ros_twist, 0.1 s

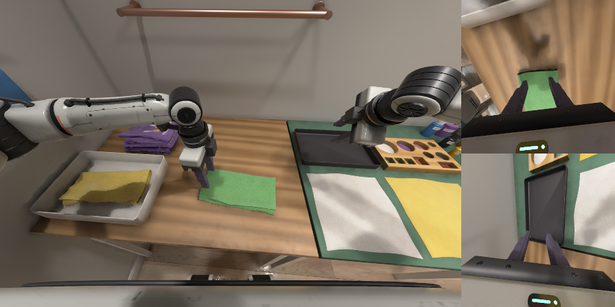R 525 -348 939, 55 -15 -82, -80 21 -57, 44. L 418 74 843, -2 -7 -100, 99 -17 -1, 56. Base. Head 0 50. Camera 147 0 1281, 64 0 -77, 0 -100 0

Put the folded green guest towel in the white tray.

right_twist: {linear: {x: 0.008, y: 0.010, z: -0.003}, angular: {x: 0.00, y: 0.00, z: 0.00}}
right_gripper: {position: 0.044}
left_twist: {linear: {x: 0.000, y: -0.031, z: 0.000}, angular: {x: 0.00, y: 0.00, z: -0.12}}
left_gripper: {position: 0.056}
cmd_vel: {linear: {x: 0.000, y: 0.000}, angular: {z: 0.09}}
head: {pan: 0.00, tilt: 0.00}
